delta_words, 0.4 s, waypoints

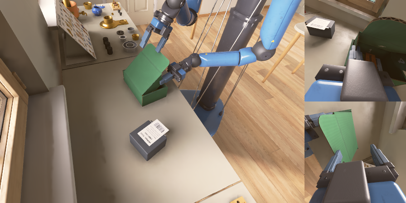R 15 451 719, -43 87 -25, -75 -50 -44, 90. L 75 592 637, -81 21 -55, -58 -10 81, 2. Base. Camera 710, 4 76 64, 100 -5 0

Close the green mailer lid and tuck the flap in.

R right 11 down 39 away 7 tipaway 0 L right 0 tipaway 0 close 2 B500500500
